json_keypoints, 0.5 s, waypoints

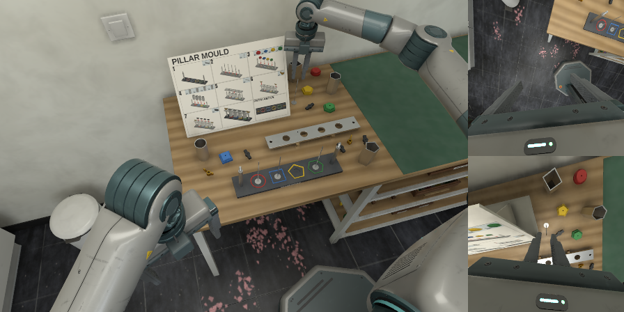R 753 -328 151, 0 0 -100, -71 -71 0, 25. L 402 359 330, 0 0 -100, 0 -100 0, 128. Base. Camera 206 358 897, 46 -31 -83, -61 -79 -5
{"right": {"points": [752.9, -327.1, 270.6, 768.6, -311.8, 150.6, 737.1, -343.2, 150.7]}, "left": {"points": [402.3, 358.7, 449.7, 402.1, 284.8, 329.7, 401.9, 432.8, 329.7]}, "base": [0.0, 0.0, 0.000]}

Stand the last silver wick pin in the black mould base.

{"right": {"points": [753.2, -327.3, 242.6, 768.8, -312.0, 122.5, 737.3, -343.4, 122.7]}, "left": {"points": [402.6, 358.6, 449.7, 402.3, 284.6, 329.7, 402.1, 432.6, 329.7]}, "base": [0.0, 0.1, 0.000]}
